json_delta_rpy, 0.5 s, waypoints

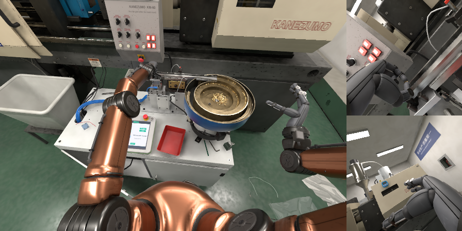R 439 -318 555, 81 57 14, 48 -78 39, 81, tips 13 -10 103, 18 89 104, 3 90 105, -11 90 102. L 822 210 337, 45 1 -89, -89 0 -45, 0, tips 15 -30 90, 16 -46 91, 5 -37 54, -8 -35 49. Camera 55 8 890, 60 7 -79, 11 -99 0

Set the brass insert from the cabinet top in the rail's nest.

{"right": {"position": {"x": -0.2, "y": 0.0, "z": 0.1}}, "left": {"position": {"x": -0.1, "y": 0.3, "z": -8.0}, "thumb": {"thumb_x": 0.1, "thumb_y": -2.8, "thumb_z": -1.3}, "index": {"index_x": 0.8, "index_y": 2.7, "index_z": -1.8}, "middle": {"middle_x": 0.0, "middle_y": 0.0, "middle_z": -0.1}, "ring": {"ring_x": 0.0, "ring_y": 0.0, "ring_z": -0.1}}}
